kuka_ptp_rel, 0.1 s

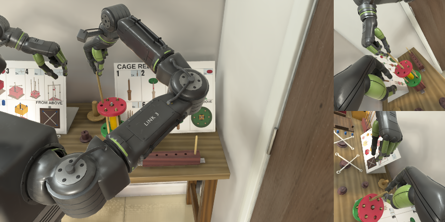R joints 101 24 -74 90 101 -74 -1, 470 20 361, -1 -1 -100, 34 94 -1, 0, tips 15 38 124, 16 56 126, 7 44 67, -10 42 59, -22 40 54. L joints 73 59 -45 118 102 -68 -5, 424 139 348, 13 -26 -96, -43 85 -29, 8, tips 15 -31 124, 16 -64 125, 6 -43 74, -10 -40 66, -22 -39 59. Torso joints 370. Base. Camera -232 -503 836, 74 30 -60, 38 -93 1

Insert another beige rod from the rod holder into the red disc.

R: PTP_REL {A1 -0.11, A2 -0.43, A3 -0.10, A4 -0.44, A5 -0.19, A6 0.13, A7 -0.09}
L: GRIP(8.0)
